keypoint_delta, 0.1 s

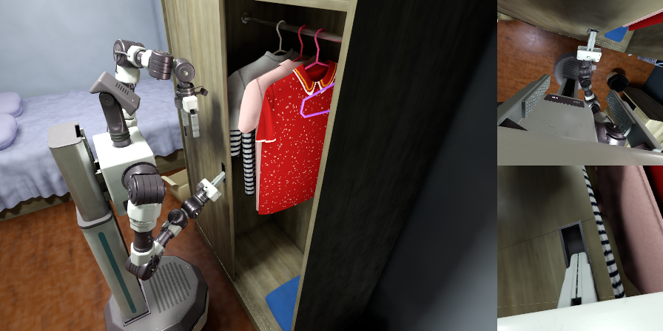R -103 756 1046, 68 -50 54, 62 0 -78, 0. L -229 503 996, 0 100 0, 51 0 -86, 104. Camera 1661, 0 57 82, 100 0 0

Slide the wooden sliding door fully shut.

R524500459510499487507500485 L502500496500500501500500501
